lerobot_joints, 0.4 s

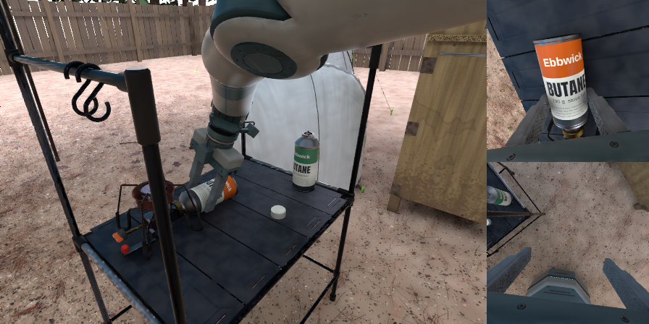R joints 107 3 -95 54 -74 97 -129, 718 14 447, 0 0 -100, 0 -100 0, 128. L joints 77 42 -114 43 85 -55 -37, 729 630 40, 12 33 -93, -73 -61 -31, 64. Torso joints 438. Camera 125 553 429, 90 -5 -44, -6 -100 -2
{"right_j1.pos": 107.4, "right_j2.pos": 2.8, "right_j3.pos": -94.9, "right_j4.pos": 53.9, "right_j5.pos": -73.7, "right_j6.pos": 96.9, "right_j7.pos": -128.7, "right_grip.pos": 100, "left_j1.pos": 76.9, "left_j2.pos": 41.9, "left_j3.pos": -114.5, "left_j4.pos": 43.4, "left_j5.pos": 84.5, "left_j6.pos": -54.6, "left_j7.pos": -36.7, "left_grip.pos": 50, "t1.pos": 438.1}

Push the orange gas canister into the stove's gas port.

{"right_j1.pos": 107.4, "right_j2.pos": 2.9, "right_j3.pos": -94.9, "right_j4.pos": 54.0, "right_j5.pos": -73.7, "right_j6.pos": 96.9, "right_j7.pos": -128.7, "right_grip.pos": 100, "left_j1.pos": 76.9, "left_j2.pos": 43.3, "left_j3.pos": -111.1, "left_j4.pos": 44.5, "left_j5.pos": 91.0, "left_j6.pos": -61.2, "left_j7.pos": -53.3, "left_grip.pos": 42, "t1.pos": 438.1}
